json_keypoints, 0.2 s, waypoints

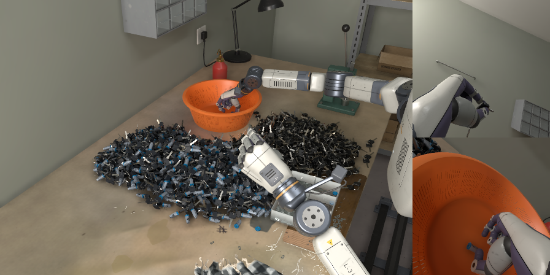R 695 -543 34, 1 0 -100, 94 -34 1, 15, tips 17 26 106, 17 68 108, 6 43 74, -10 41 66, -21 39 60. L 500 211 421, 47 -88 5, -61 -36 -70, 0, tips 15 -38 124, 16 -53 125, 6 -45 63, -10 -43 56, -22 -42 50. Base. Camera 415 992 908, 20 -82 -54, -97 -24 1
{"right": {"points": [694.6, -542.3, 153.9, 678.9, -536.7, 33.8, 711.5, -548.4, 34.0], "thumb": [17.0, 25.9, 106.1], "index": [17.2, 67.7, 107.9], "middle": [6.3, 43.4, 73.9], "ring": [-10.0, 40.5, 66.2], "little": [-21.5, 38.8, 59.5]}, "left": {"points": [444.3, 317.0, 415.2, 494.3, 207.4, 413.8, 506.6, 214.7, 427.9], "thumb": [15.4, -38.3, 123.6], "index": [16.5, -52.6, 125.3], "middle": [6.3, -44.7, 62.8], "ring": [-10.2, -43.1, 55.7], "little": [-22.1, -42.0, 50.4]}, "base": [0.0, 0.0, 0.000]}

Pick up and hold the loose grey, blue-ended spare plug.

{"right": {"points": [694.6, -542.1, 206.2, 678.6, -536.3, 86.1, 711.7, -548.2, 86.2], "thumb": [17.0, 25.6, 106.1], "index": [17.3, 67.6, 108.0], "middle": [6.4, 43.5, 73.8], "ring": [-10.0, 40.4, 65.8], "little": [-21.2, 38.8, 59.6]}, "left": {"points": [444.2, 317.0, 415.3, 494.2, 207.5, 413.9, 506.5, 214.8, 427.9], "thumb": [21.4, -64.2, 111.6], "index": [21.4, -26.6, 111.2], "middle": [6.3, -44.7, 62.6], "ring": [-10.6, -42.5, 55.5], "little": [-21.7, -42.0, 50.3]}}
